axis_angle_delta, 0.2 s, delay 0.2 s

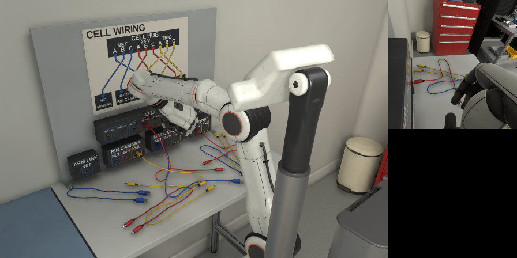R 625 -100 140, 35 -16 -92, -57 -82 -8, 9, tips 24 45 155, 25 89 157, 9 62 105, -14 57 92, -30 56 81. Base. Camera -317 573 772, 69 -55 -47, -62 -79 1

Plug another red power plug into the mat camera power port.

position: -2.4 -8.2 -3.7; rotation: -0.14 -0.10 -0.99 25.8; gripper: 0.8; thumb: 0.0 0.1 0.0; index: 0.0 0.0 0.0; middle: 0.0 0.0 0.1; ring: 0.0 0.0 0.2; little: 0.0 0.0 0.3
base: 0.0 0.0 0.0
